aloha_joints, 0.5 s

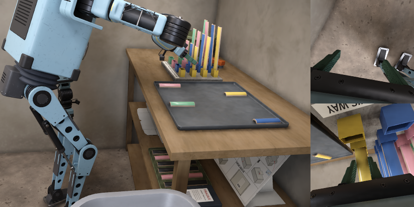R joints 92 54 -93 118 15 -86 -80, 555 -318 920, 74 -36 -57, 44 90 -1, 31. L joints 40 28 -115 48 -161 17 -86, 143 322 378, 1 0 -100, 1 -100 0, 110. Torso joints 448. Base. Camera -475 -1332 1287, 58 72 -39, 80 -60 7
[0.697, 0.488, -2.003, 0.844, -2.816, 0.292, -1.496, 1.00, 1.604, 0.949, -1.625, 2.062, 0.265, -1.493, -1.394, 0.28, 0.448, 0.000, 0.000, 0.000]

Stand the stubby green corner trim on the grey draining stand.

[0.697, 0.488, -2.001, 0.845, -2.818, 0.293, -1.495, 1.00, 1.597, 0.957, -1.624, 2.094, 0.258, -1.509, -1.380, 0.37, 0.448, 0.000, 0.000, 0.000]
